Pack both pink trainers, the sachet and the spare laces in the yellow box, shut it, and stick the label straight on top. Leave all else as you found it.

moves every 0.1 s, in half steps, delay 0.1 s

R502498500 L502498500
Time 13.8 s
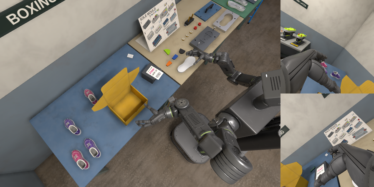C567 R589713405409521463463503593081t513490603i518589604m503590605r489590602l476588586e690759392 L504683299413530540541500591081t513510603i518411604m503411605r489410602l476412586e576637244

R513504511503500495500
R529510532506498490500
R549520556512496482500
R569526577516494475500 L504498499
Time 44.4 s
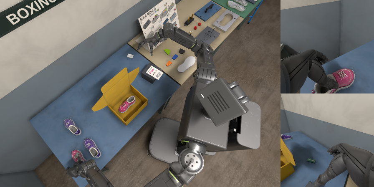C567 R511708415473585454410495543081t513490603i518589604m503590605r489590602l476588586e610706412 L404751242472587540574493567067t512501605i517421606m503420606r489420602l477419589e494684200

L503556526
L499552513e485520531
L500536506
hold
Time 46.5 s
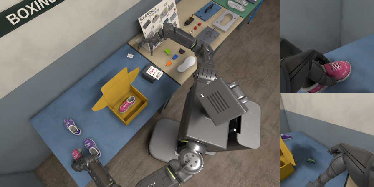C567 R511708415473585454410495543081t513490603i518589604m503590605r489590602l476588586e610706412 L405761246474588540571490569042t513492605i517435606m503438606r490438602l477433592e490689207

Lt500501499i500506499m500501499r500506500l500504500
Li500506500r500506500l500505500
Lt500495500i500502500m500503499l500507500
Lt501485499i500504499m500505499
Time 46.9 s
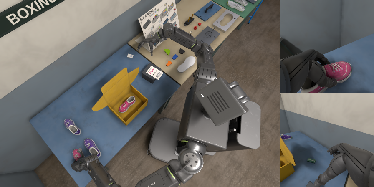C567 R511708415473585454410495543081t513490603i518589604m503590605r489590602l476588586e610706412 L405761247474588540571490569041t513494604i517440606m503440605r489444603l477440592e490689207

Lt501478498i500506498m500507499r500503499
Li500508498
Lt500480497i500511498m500508498r500504499l500503500
hold
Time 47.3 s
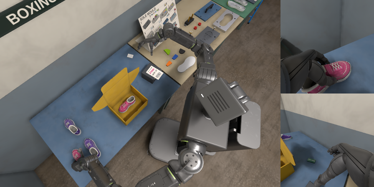C567 R511708415473585454410495543081t513490603i518589604m503590605r489590602l476588586e610706412 L405761247474588540571490569036t513490605i517440605m503442606r489445603l477444592e490689207

hold
hold
L500472502500508500500
L501446506500518500500
L501418510500528500500
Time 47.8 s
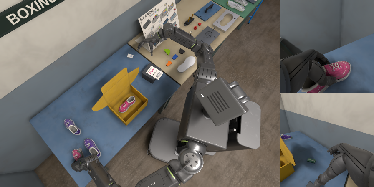C567 R511709415473585454410495543081t513490603i518589604m503590605r489590602l476588586e610706412 L405761247474588540572490569034t513489605i518442606m503444605r489446602l477447592e490689206

L503404514500534500500
L510398522500538500500
L520400530502542500500e512456474
L535408547502544500500
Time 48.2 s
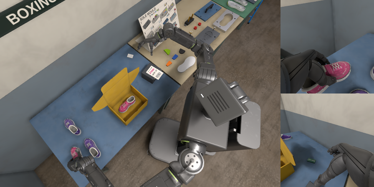C567 R511708415473585454410495543081t513490603i518589604m503590605r489590602l476588586e610706412 L405747249481588544582490556034t513489605i518442606m503444605r489446602l477447592e492683202

L550418559502546500500
L566432572500548500500
L576444582500550500500
L584454588500548500500t498482497m501507498r501504499
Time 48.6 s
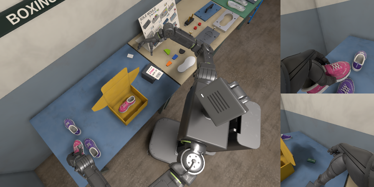C567 R511708415473585454410495543081t513490603i518589604m503590605r489590602l476588586e610706412 L412733258493588548594489534034t513489605i518442606m503444605r489446602l477447592e495677197

L589462591500548500500e501484496
L593468596502546500500e497486503
L595474598502546500500e494490508
L600480600501546498500e490492517
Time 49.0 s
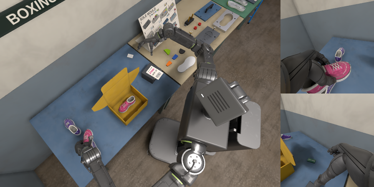C567 R511708415473585454410495543081t513490603i518589604m503590605r489590602l476588586e610706412 L426727272505588547599490508034t513489605i518442605m503444606r490446603l477447592e496674196

L600482600500546498500e483494521
L602486602500546498500e478494528
L602488602500546500500e477494531
L604492601502548500500e472492542
